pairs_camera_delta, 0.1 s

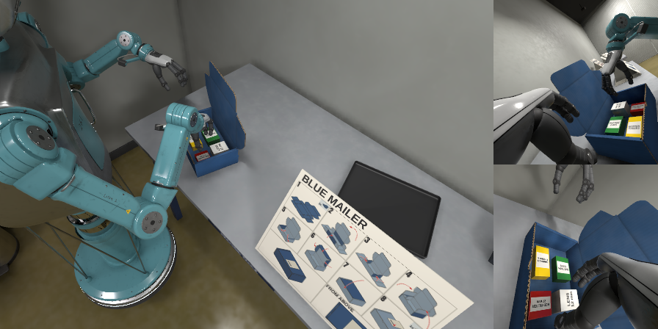R -147 -85 992, 7 63 77, 24 -76 60, 61, tips 15 9 125, 21 84 125, 4 85 125. L -270 -298 1087, 39 79 48, -85 10 52, 61, tips 15 -9 124, 22 -85 126, 4 -85 125. Base. Camera 1622, 1 -62 -79

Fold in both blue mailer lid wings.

R: position x=-3 y=+1 z=+2 rotation rx=-0.1 ry=-5.9 rz=-6.8 grip=+1 thumb thumb_x=+0 thumb_y=+0 thumb_z=+0 index index_x=+0 index_y=+0 index_z=+0 middle middle_x=+0 middle_y=+0 middle_z=+0 | L: position x=+29 y=-10 z=-8 rotation rx=-8.3 ry=+3.2 rz=-3.9 grip=+1 thumb thumb_x=+0 thumb_y=+0 thumb_z=+0 index index_x=+0 index_y=+0 index_z=+0 middle middle_x=+0 middle_y=+0 middle_z=+0 | base forward=+0 left=+0 turn_left=+0.0
